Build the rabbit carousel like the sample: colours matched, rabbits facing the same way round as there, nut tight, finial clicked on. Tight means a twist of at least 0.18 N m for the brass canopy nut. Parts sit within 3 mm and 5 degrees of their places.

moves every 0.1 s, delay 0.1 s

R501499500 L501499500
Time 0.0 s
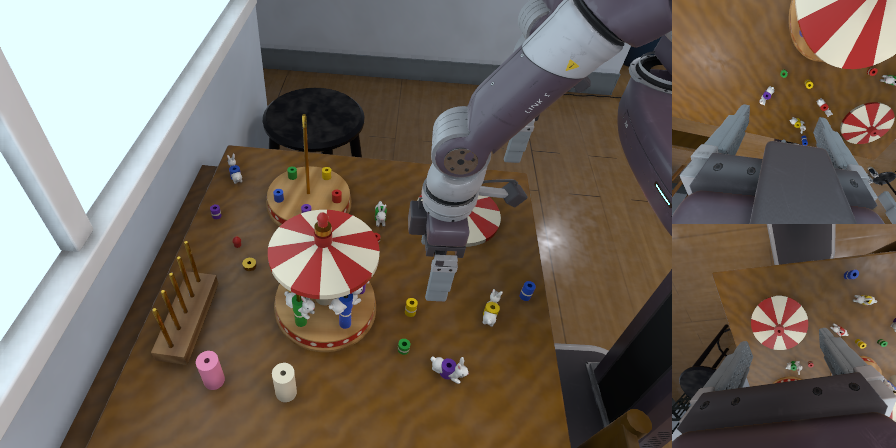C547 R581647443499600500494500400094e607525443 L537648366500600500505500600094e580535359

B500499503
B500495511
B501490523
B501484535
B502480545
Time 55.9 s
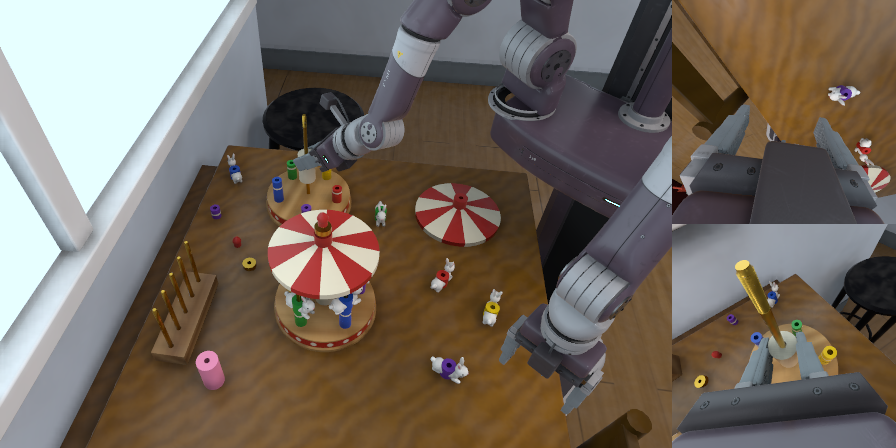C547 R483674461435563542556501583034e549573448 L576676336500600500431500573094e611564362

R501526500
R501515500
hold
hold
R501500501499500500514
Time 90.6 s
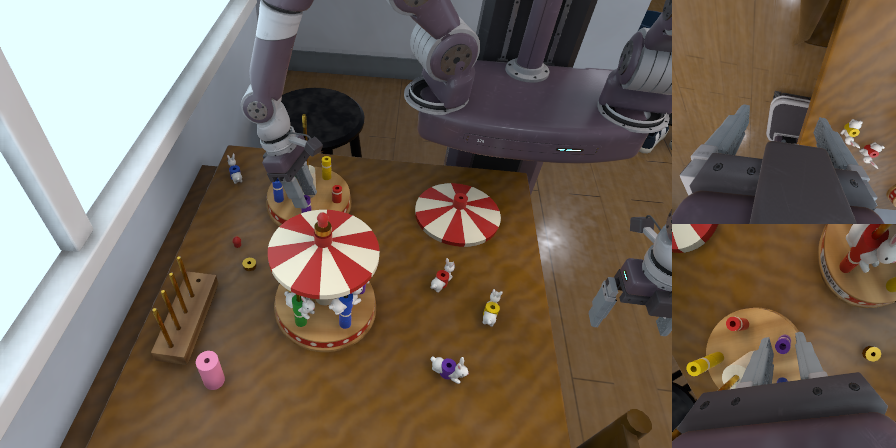C547 R484682442531594485458499409033e495566458 L619676360500600501401500515094e630564403

R466477467500531500500
R464482463500536500500
R464484463499538500500
R464483464499539501500
R464483464499539501500
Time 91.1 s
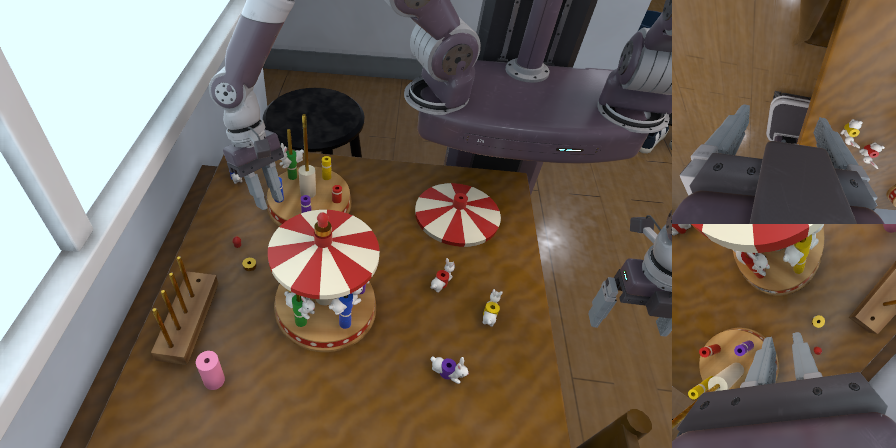C547 R466671425519594472417500444026e496563456 L619676360500600501401500515094e630564403

R464483464499539500500
R463483465499540501500
R463484465500539501500
R463484466500535501500
R465485467499530501500
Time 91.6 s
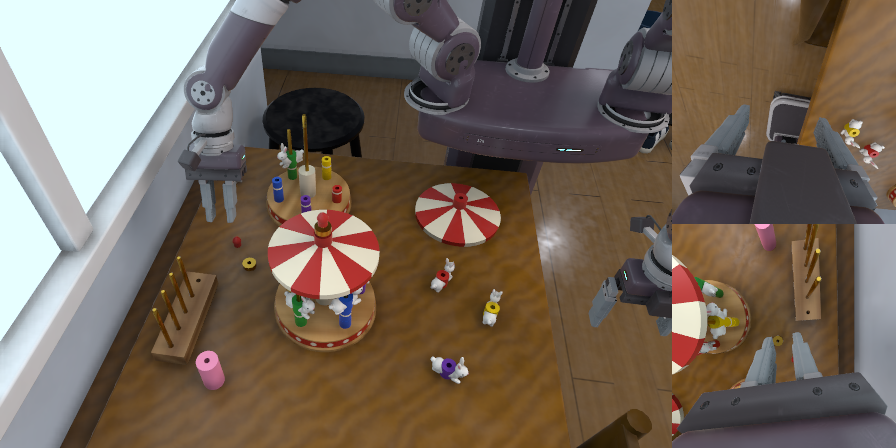C547 R447662407496594466401500511026e497564449 L619676360500600501401500515094e630564403

R475493475499519501500
R485502484499508501500
R494505492
R499501498500501501500
R501499501
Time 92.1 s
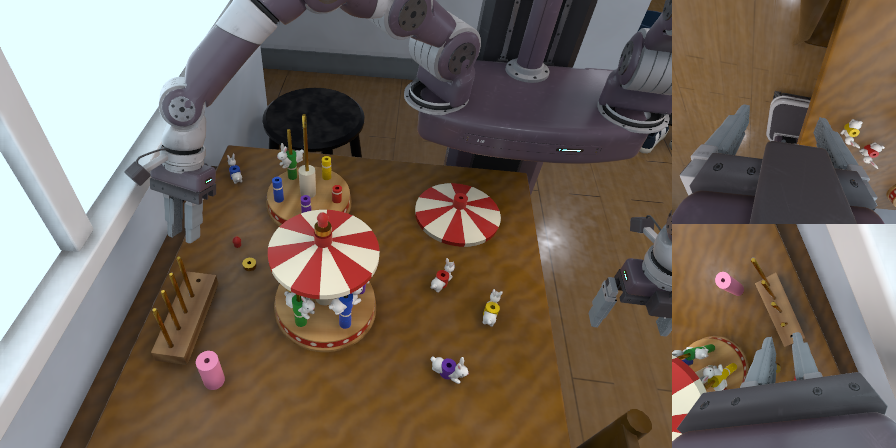C547 R435660395486594468408500540026e494570442 L619676360500600501401500515094e630564404

hold
R501502500
R499513496
R497525492
R496530491
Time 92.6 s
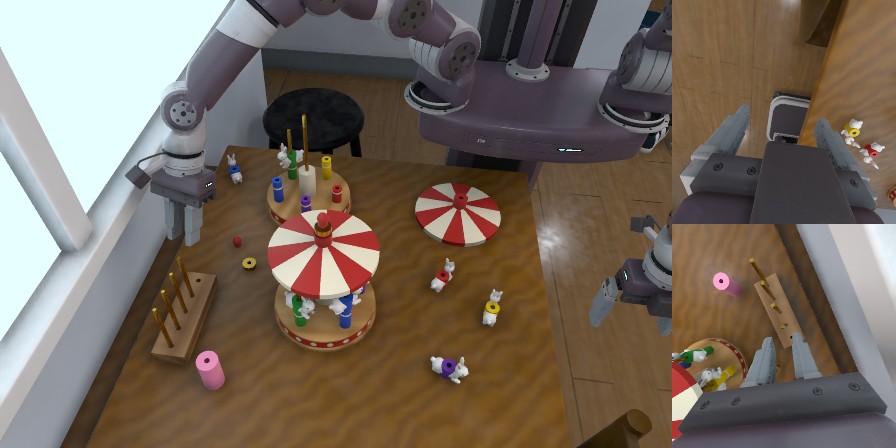C547 R435663394486594468409500540026e493572441 L619676361500600501401500515094e630564404

R497526493
R499514496
hold
R502498501
hold
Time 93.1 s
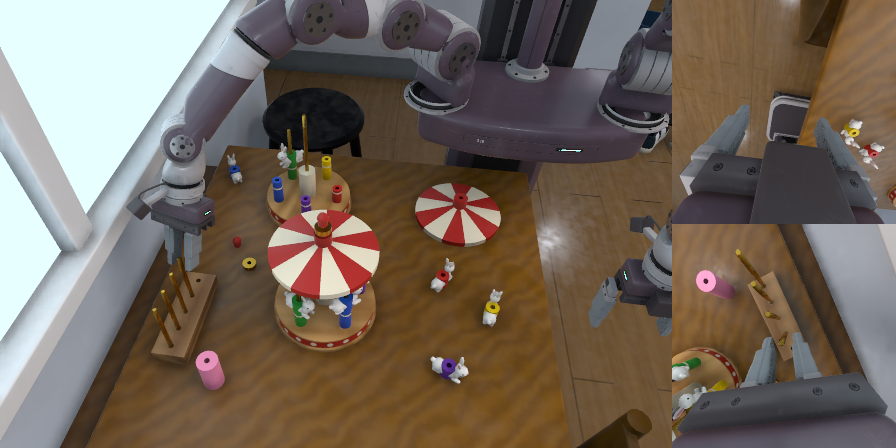C547 R433673391486594468409500540026e490580438 L619676360500600501401500515094e630564404

hold
R501499500499499500474
hold
R501499501500500500500
hold
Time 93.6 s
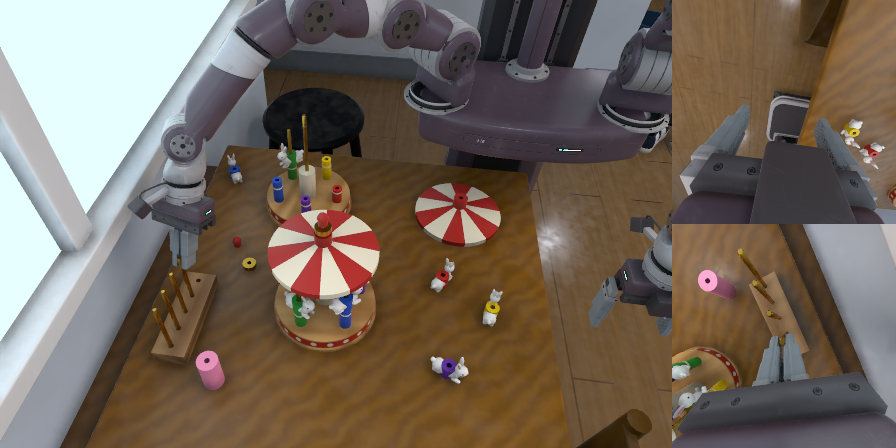C547 R433673391486594467408500540007e490580438 L619676360500600501401500515094e630564404

hold
hold
R501490501
R501482501
R501477501
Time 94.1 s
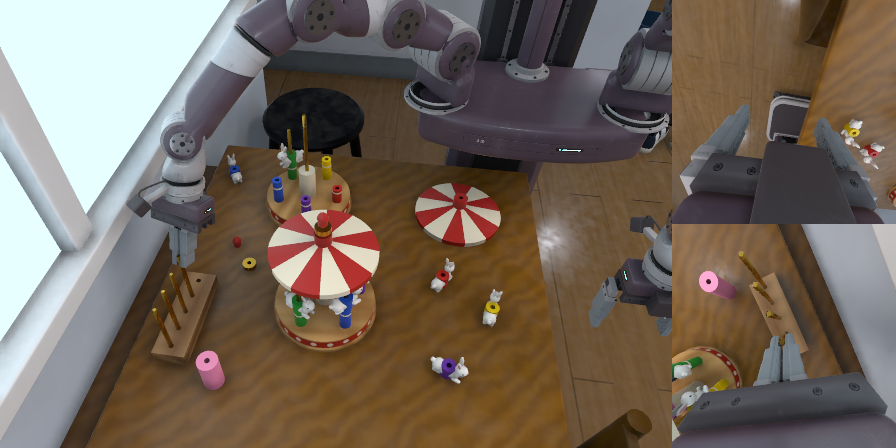C547 R433671391486594468408500540007e490579438 L619676360500600501401500515094e630564404

R502478503500499500500
R506482508500496500500
R511489513500494500500
R514492516500493500500
R515493516501493500500
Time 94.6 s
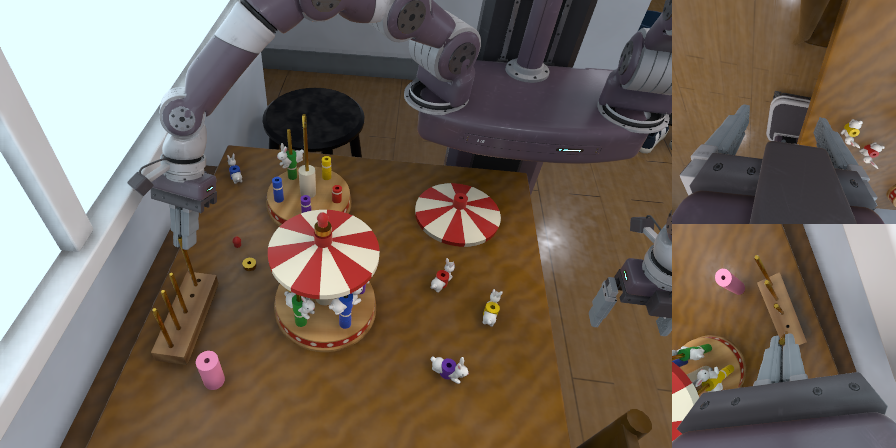C547 R436663394488594467406500534007e493572441 L619676360500600501401500515094e630564404

R516493515501493500500
R516493515501493499500
R516493516501492499500
R516493516501492500500
R517494516501493500500
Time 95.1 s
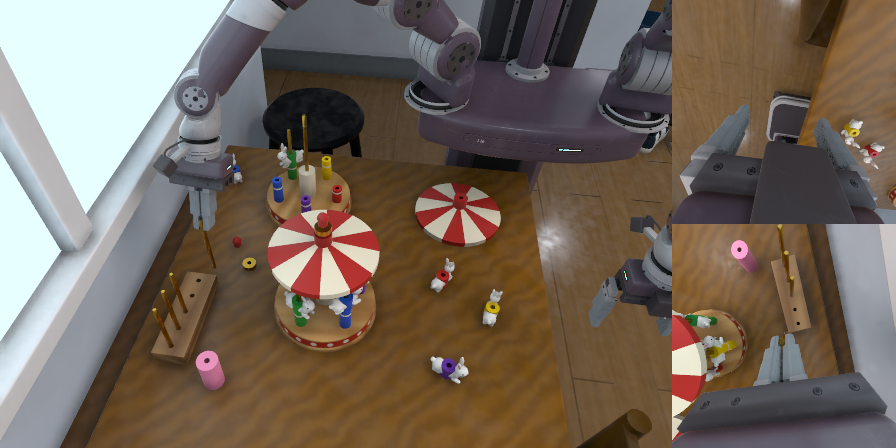C547 R443660402492594467402499521007e497565446 L619676360500600501401500515094e630564404

R517494516501493499500
R516493515501493499500
R515493515501493500500
R515493516501493500500
R516493516501493500500
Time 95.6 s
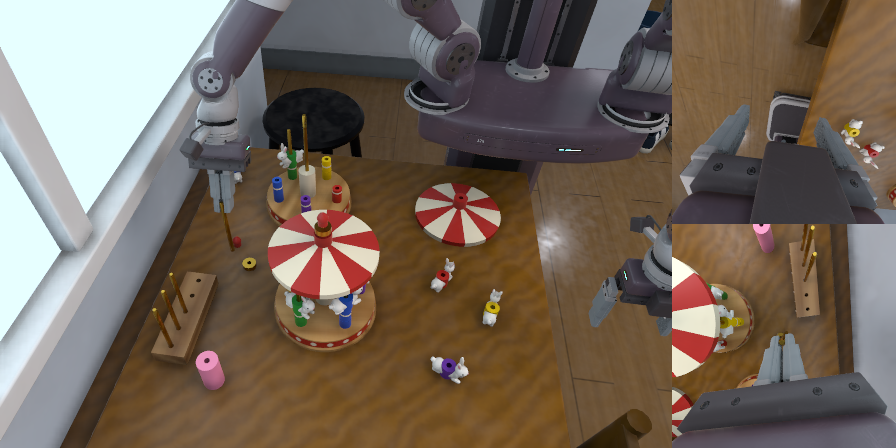C547 R451658410496595468400499509007e501559451 L619676360500600501401500515094e630564403

R516493516501492500500
R516494516501492500500
R516494515501493499500
R516494515501493499500
R516493516501493500500
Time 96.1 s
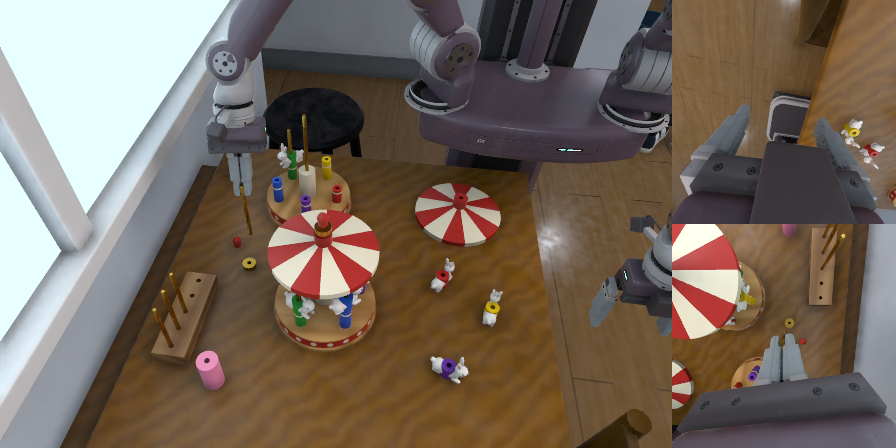C547 R459655418501595469400499495007e506554455 L619676360500600501401500515094e630564403

R516493516501493500500
R516493516501493500500
R516494516501492500500
R516494516501492500500
R516493515501493500500
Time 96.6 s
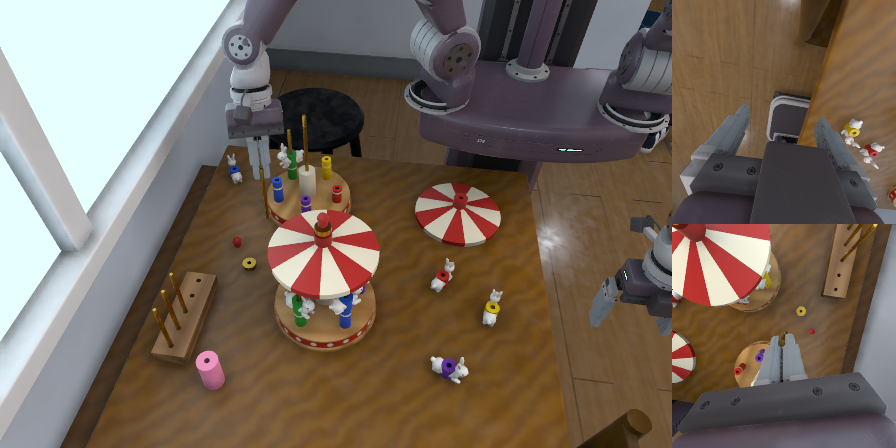C547 R467652426504596471402499482007e511549459 L619676360500600501401500515094e630564403

R516493515501493500500
R516494516501493500500
R515494516501493500500
R515493516501493500500e508491506 Le500500501
R516493516501493500500
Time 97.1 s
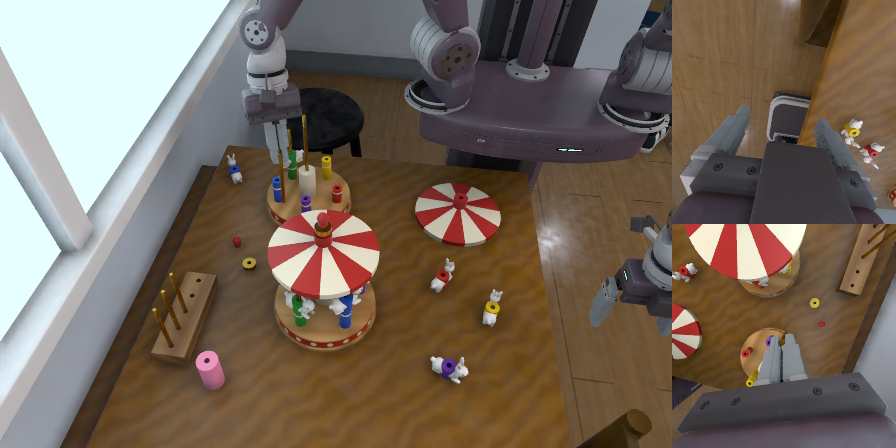C547 R475649434507596473405499469007e517545463 L619676360500600501401500515094e630564403

R516494516501493500500
R516494516501492500500
R515493516501492500500
R515493516501493500500
R516494516501493500500
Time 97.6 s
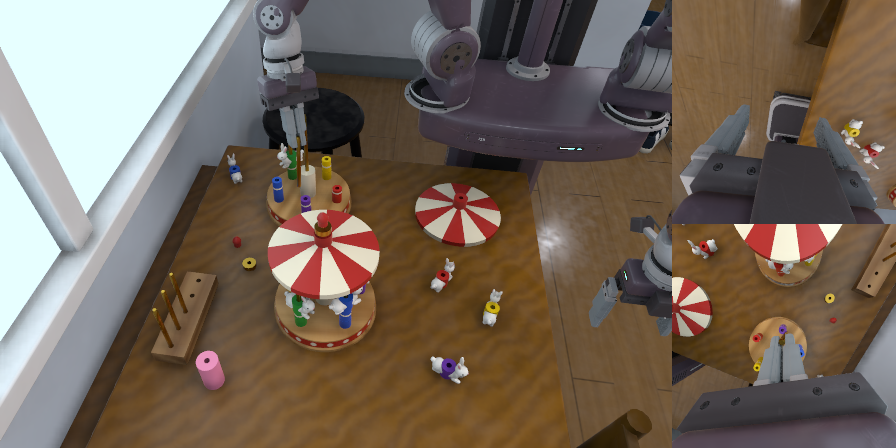C547 R483646442510597476410499457007e523541467 L619676360500600501401500515094e630564404

R516494516500493500500
R516493515500493500500
R515493516501493500500
R515494516501493500500
R515495516501493500500
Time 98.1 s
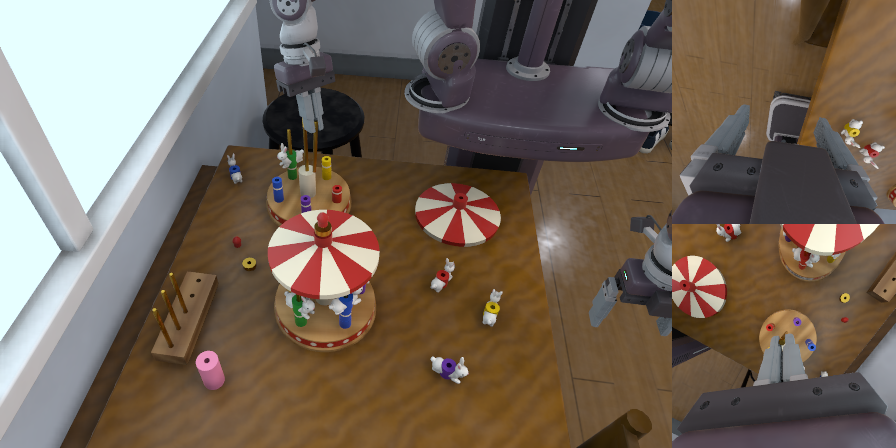C547 R491643450512597478416499445007e530539470 L619676360500600501401500515094e630564404

R514497517501493500500
R511502518500495500500
R508506518500496499500
R504507519499498499500
R501505520498500498500
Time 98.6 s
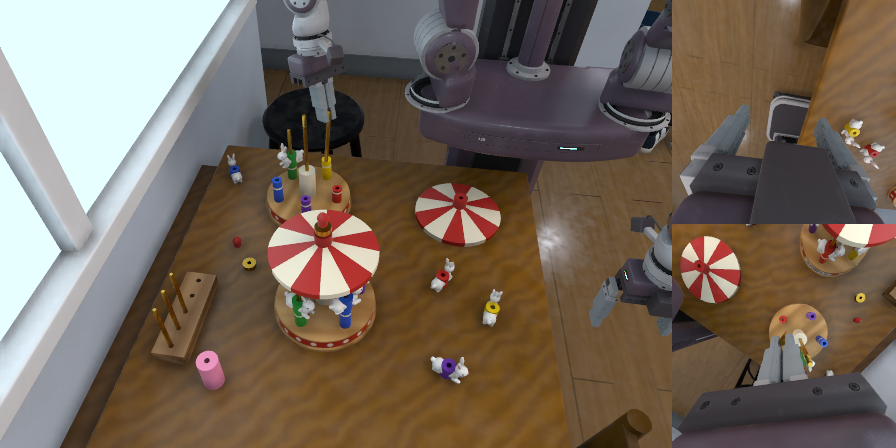C547 R496645459515597480422499438007e534538473 L619676360500600501401500515094e630564404

R499504521498501498500
R498503520498501498500
R498503520498501498500
R499503520498502498500
R498504519498502498500
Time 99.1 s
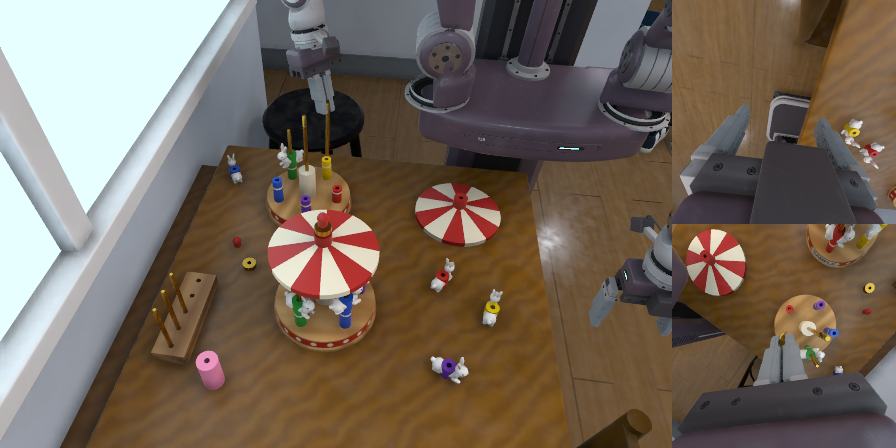C547 R495647469518595475421499439007e529539477 L619676361500600501401500515094e630564404

R497505516498502498500
R499511509
R500515503
R501510501
hold
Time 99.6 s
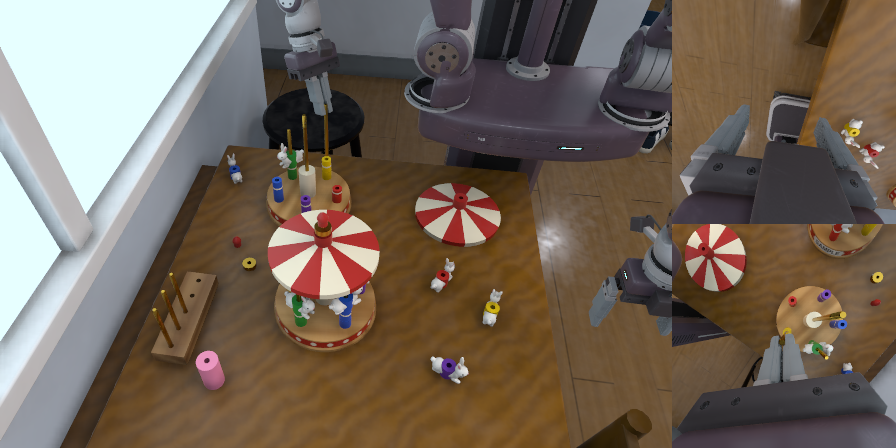C547 R494653474520594472419500441007e522542481 L619676361500600501401500515094e630564404

hold
hold
R501500500
R501503500
R501505500
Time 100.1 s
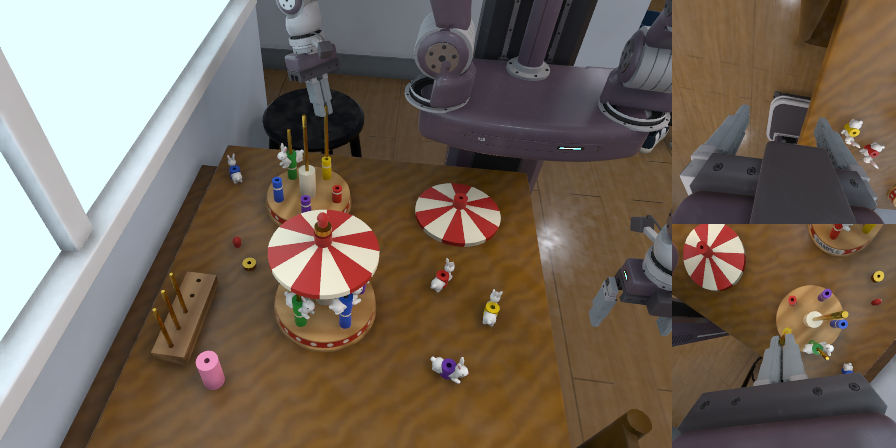C547 R494653474520594473419500441007e522543481 L619676361500600501401500515094e630564404

R501505500500500501500
R501504500
R501504501
R501504501
R501505501
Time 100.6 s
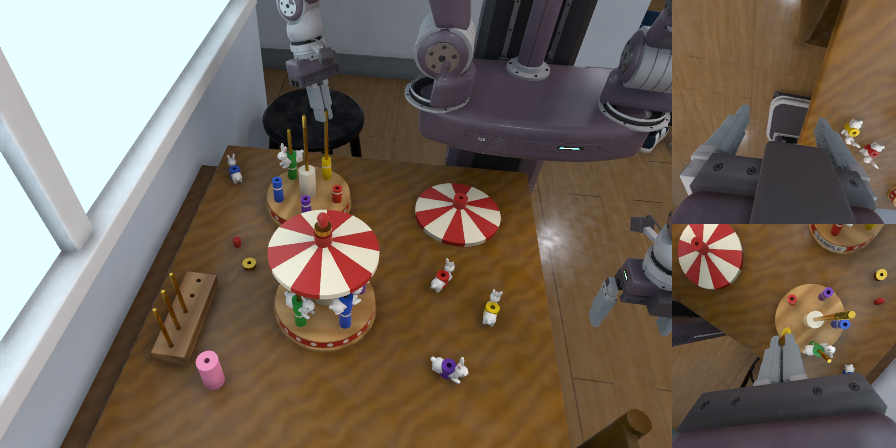C547 R494656474519594473419499441007e520544482 L619676361500600501401500515094e630564404

R501505500
R501505500
R501504501
R501504501
R501504501
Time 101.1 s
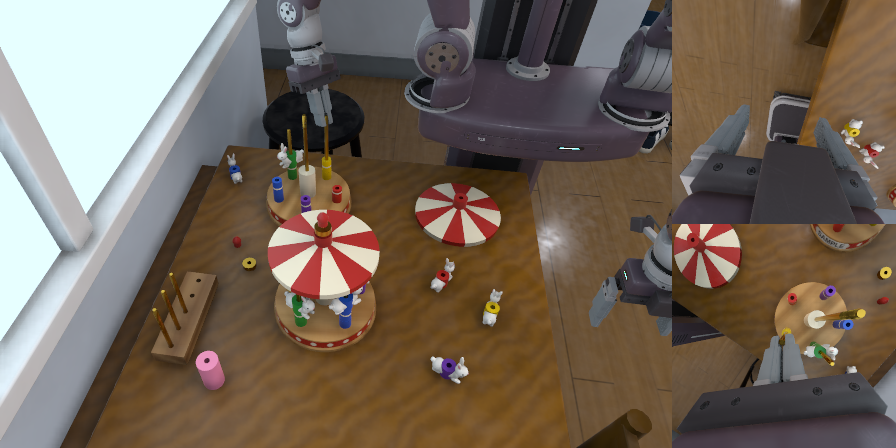C547 R494659474519594473419499441007e517545482 L619676361500600501401500515094e630564404

R501504500
R501505500
R501505500
R501505501
R501504501
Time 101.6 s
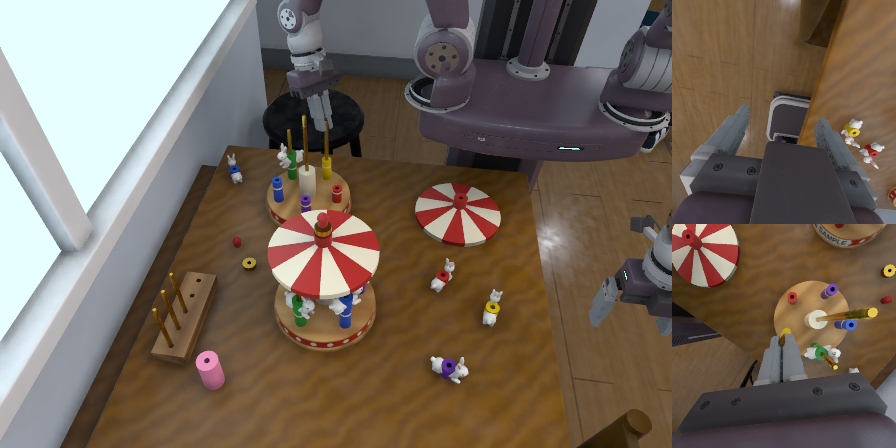C547 R494662474519594473419499441007e515547483 L619676361500600501401500515094e630564404

R501504501
R501504500
R501505500
R501505500
R501505501
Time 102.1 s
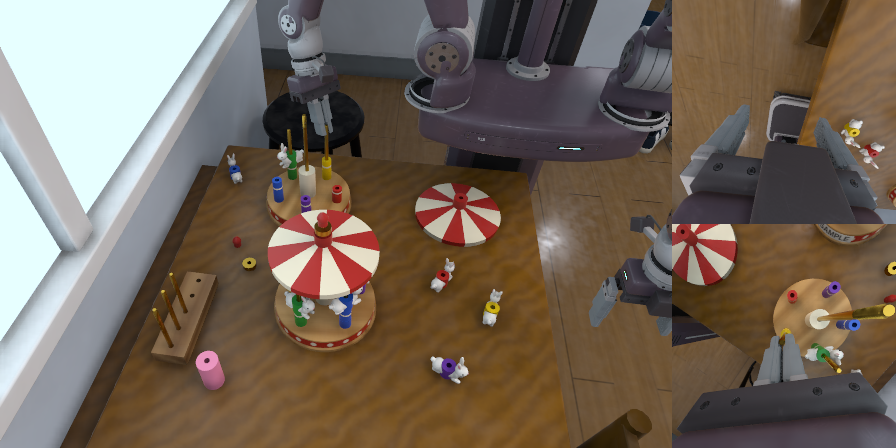C547 R494665474519594473419499441007e513549483 L619676361500600501401500515094e630564404

R501504501
R501504501
R501504500
R501503500
hold
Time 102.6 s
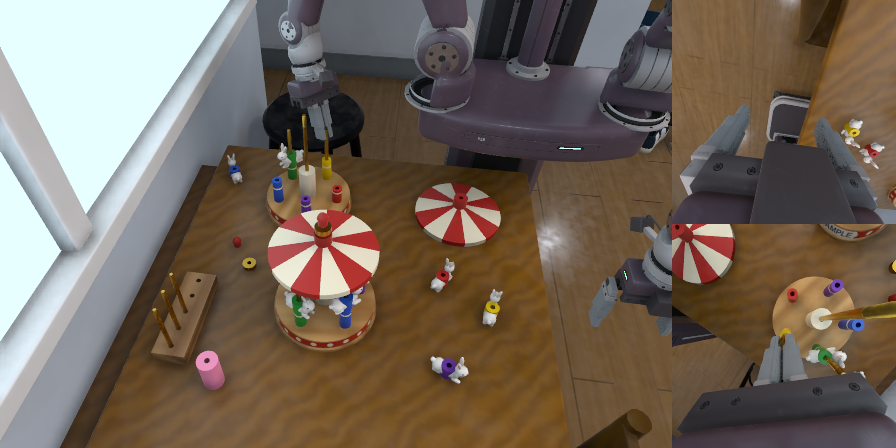C547 R494668474519594473419499441007e511550484 L619676361500600501401500515094e630564404

R501500501
hold
hold
R501500500500500500513
hold
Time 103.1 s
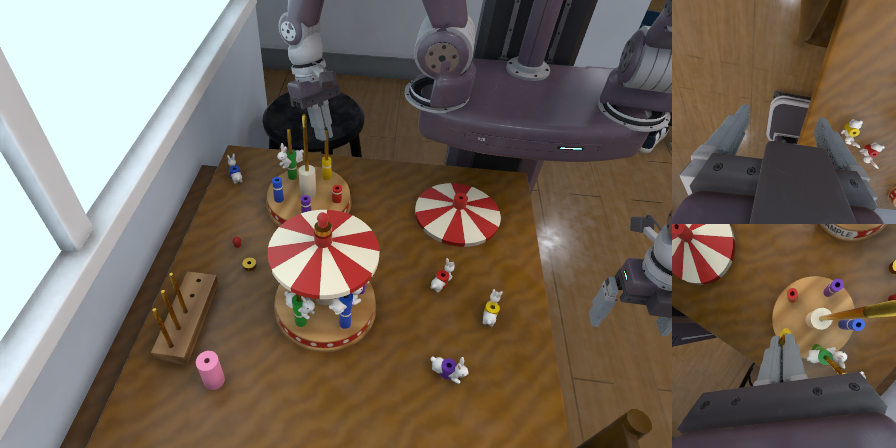C547 R494668474519594472419499441007e510551484 L619676361500600501401500515094e630564404

hold
hold
R499490503
R496474508501500501500
R492457513505500503500
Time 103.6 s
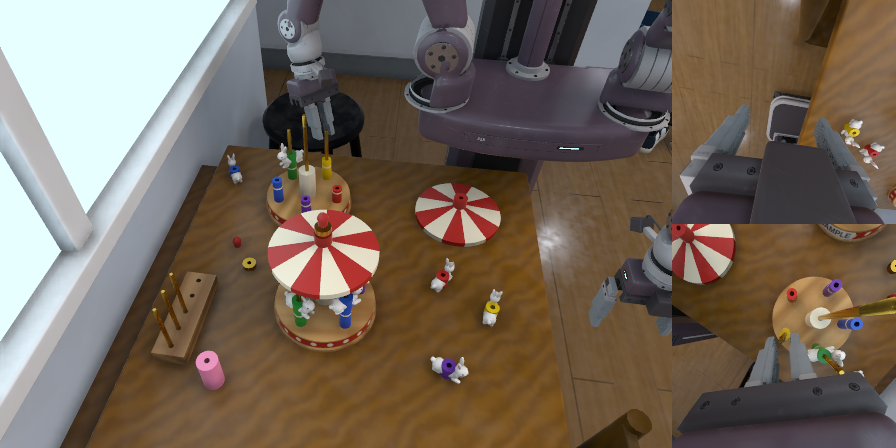C547 R493666475519594473419499441020e511550484 L619676361500600501401500515094e630564404

R491444515510500507500
R491441512513499510500
R493447504515498511500
R494461492513491510506
R494477478509479508500
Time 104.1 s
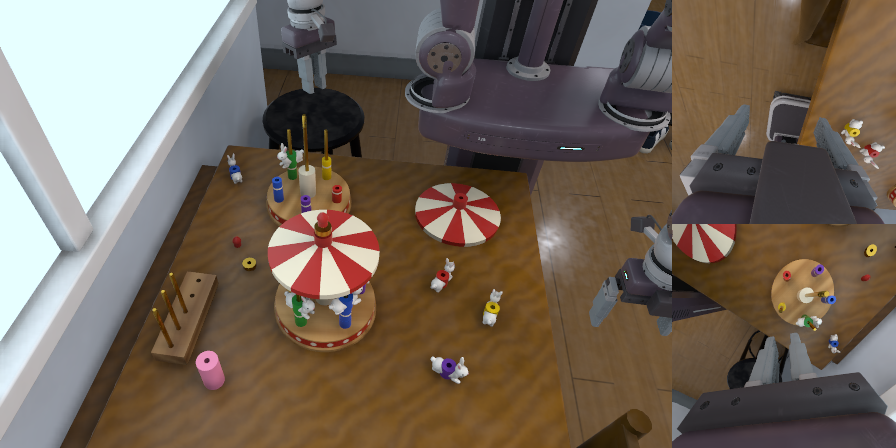C547 R489639479504600493421499439020e535537477 L619676361500600501401500515094e630564404

R493490472505468505500
R494497473502462502500
R496501475500459500500
R497502476499458500500
R497503477499458500500
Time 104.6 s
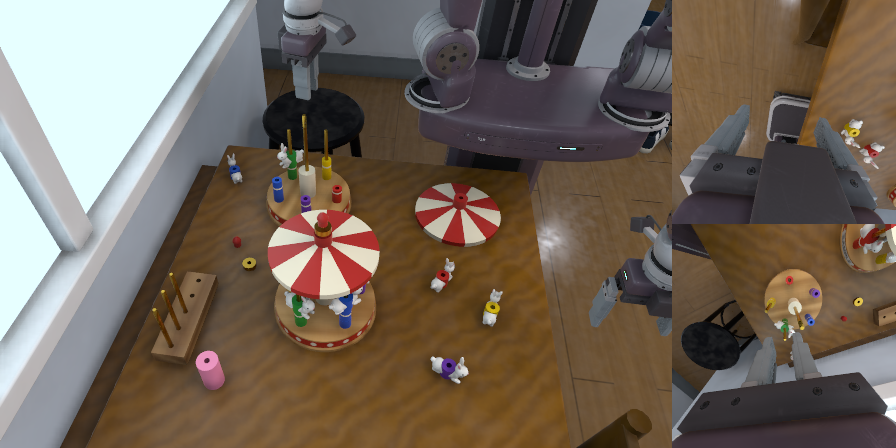C547 R486635466499600501471500404026e541536473 L619676360500600501401500515094e630564404

R497504477499458500500
R497504477499459500500
R497504478499459500500
R497504478499459500500
R497505478499459500500
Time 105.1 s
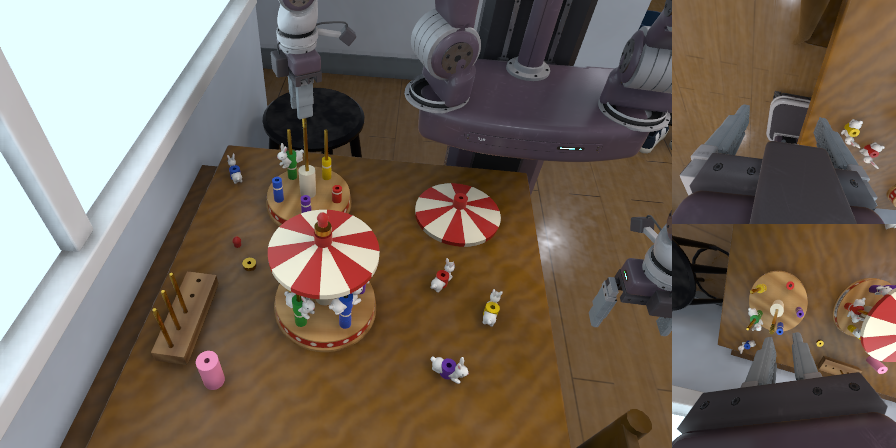C547 R484638453499600500546500411026e536537470 L619676360500600501401500515094e630564404

R496505478499459500500
R495505478500459500500
R495505478500459500500
R495505479499459500500
R494504479499459500500
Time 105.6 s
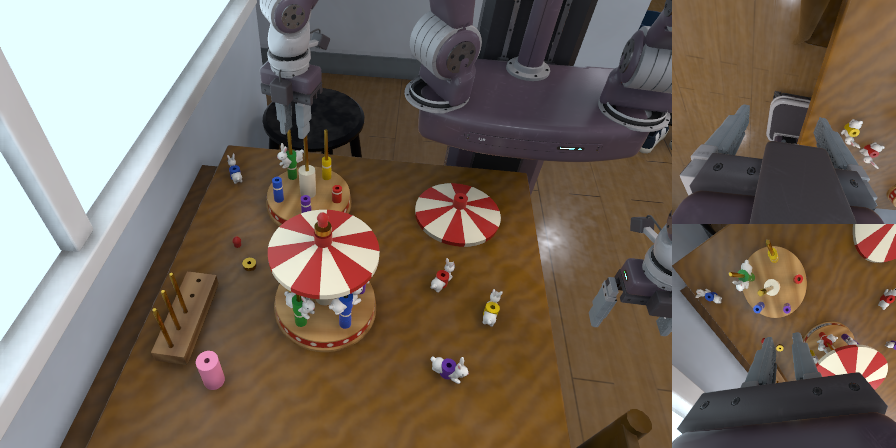C547 R481641441500600500594500466026e530539464 L619676360500600501401500515094e630564404

R493504479499459500500
R493504479499459500500
R493505480499459501500
R492505480499459501500
R491505480499459500500
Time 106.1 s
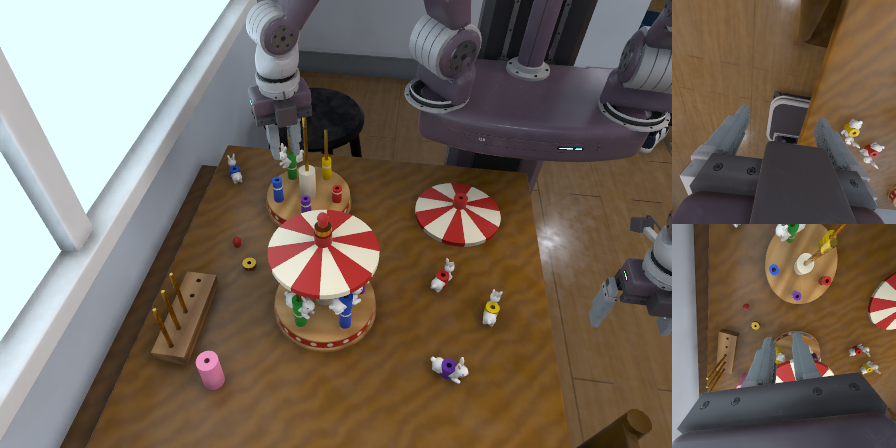C547 R477644430500600500592500540026e524542458 L619676360500600501401500515094e630564404

R490504480500459500500
R490505481500459501500
R489505481499459501500
R489505482499459500500
R488505482499459500500
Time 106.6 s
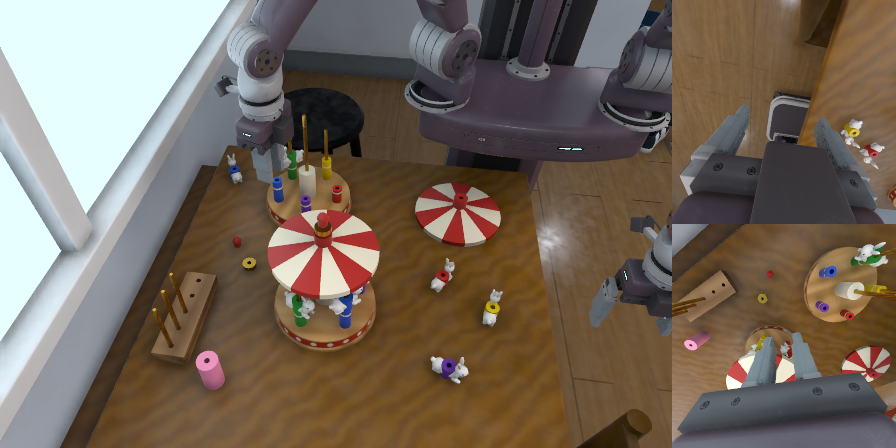C547 R471647419500600500539500592026e518547451 L619676360500600501401500515094e630564404

R488505482499459500500
R485505480499459502500
R481506478499460504500
R474508472497468509500
R465510465494480515500
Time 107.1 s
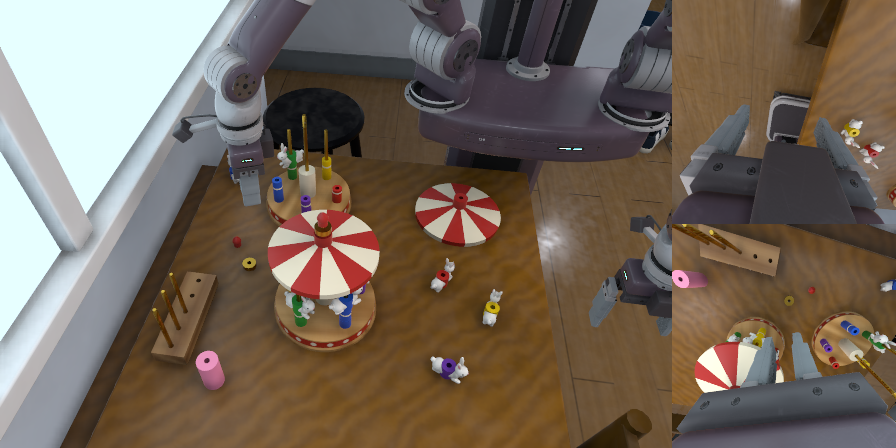C547 R462650407497600499468500595026e511554444 L619676360500600501401500515094e630564404

R458512458491491519500
R454513454491497519500
R457514459492500514500
R467516469495500509500
R481512483
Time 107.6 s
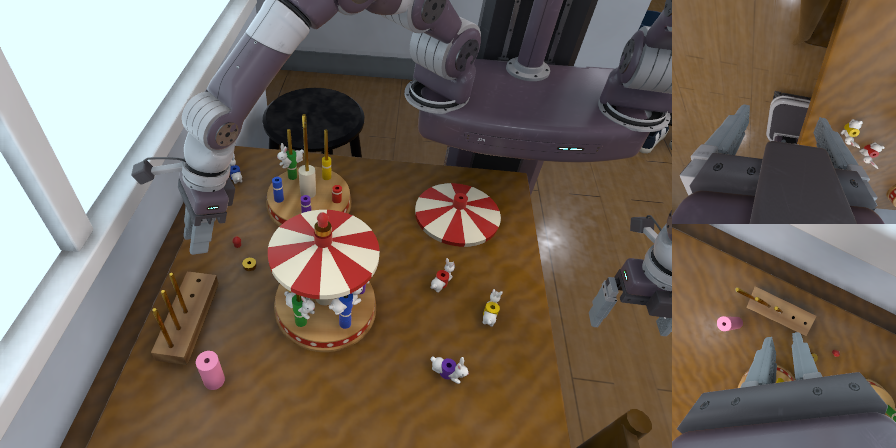C547 R440658386472595486455500589026e503566434 L619676360500600501401500515094e630564404

R493505494498501502500
R499499500
hold
hold
R496514498
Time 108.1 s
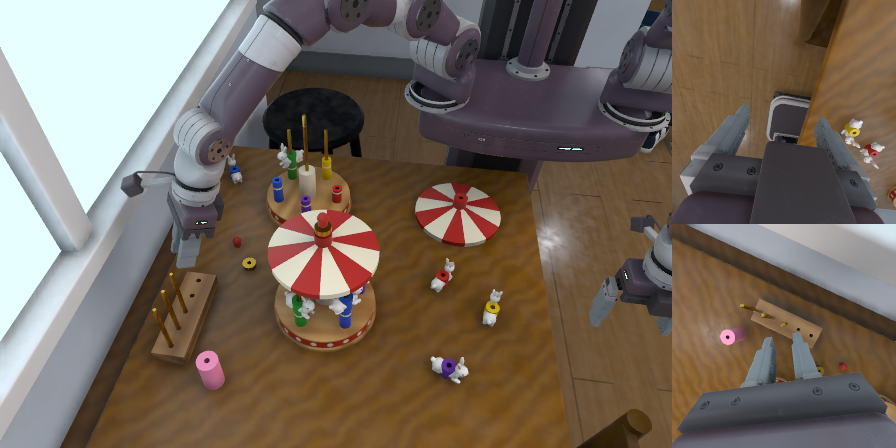C547 R437660383469594484456501590026e501572431 L619676361500600501401500515094e630564404

R491527496
R490532496
R491526497
R496514499499500501500
R500503500
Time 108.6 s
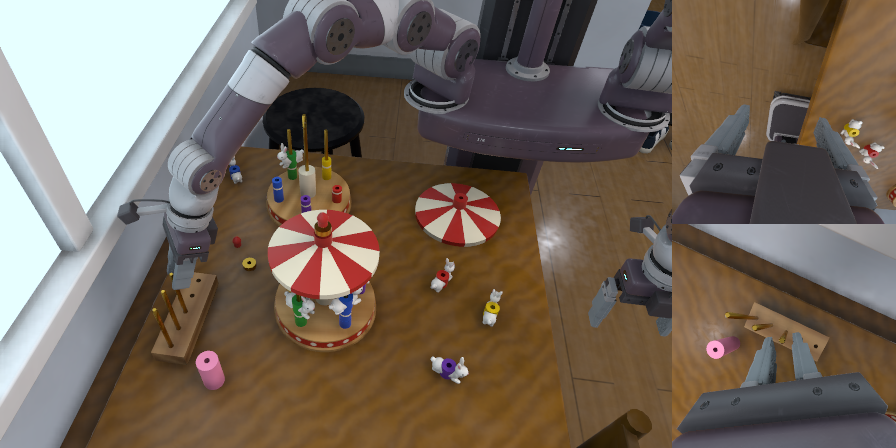C547 R432673381470594484456501590026e496582428 L619676360500600501401500515094e630564404

hold
hold
R501499501500500500474
hold
hold
